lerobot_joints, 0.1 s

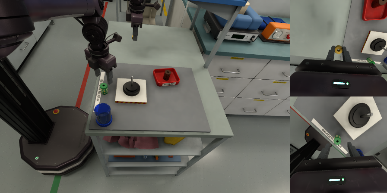R joints 111 20 -113 111 -68 11 -55, 412 -46 959, 2 1 -100, 82 -58 2, 58. L joints 117 35 -121 93 -74 21 150, 526 202 1007, 0 0 -100, 9 -100 0, 24. Torso joints 747. Base. Camera 530 -503 1436, 9 61 -79, 99 0 11
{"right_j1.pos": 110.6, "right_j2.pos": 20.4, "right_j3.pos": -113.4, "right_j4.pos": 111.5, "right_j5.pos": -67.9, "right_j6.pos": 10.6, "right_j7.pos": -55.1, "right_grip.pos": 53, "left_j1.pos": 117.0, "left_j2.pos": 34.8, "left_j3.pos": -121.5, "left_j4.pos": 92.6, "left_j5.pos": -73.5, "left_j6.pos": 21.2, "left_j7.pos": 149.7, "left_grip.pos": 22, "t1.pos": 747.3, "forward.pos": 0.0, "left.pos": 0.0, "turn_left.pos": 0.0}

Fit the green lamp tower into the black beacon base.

{"right_j1.pos": 108.1, "right_j2.pos": 19.8, "right_j3.pos": -114.9, "right_j4.pos": 110.9, "right_j5.pos": -66.6, "right_j6.pos": 8.7, "right_j7.pos": -55.8, "right_grip.pos": 53, "left_j1.pos": 117.0, "left_j2.pos": 34.8, "left_j3.pos": -121.5, "left_j4.pos": 92.6, "left_j5.pos": -73.5, "left_j6.pos": 21.1, "left_j7.pos": 149.7, "left_grip.pos": 12, "t1.pos": 747.4, "forward.pos": 0.0, "left.pos": 0.1, "turn_left.pos": 0.0}
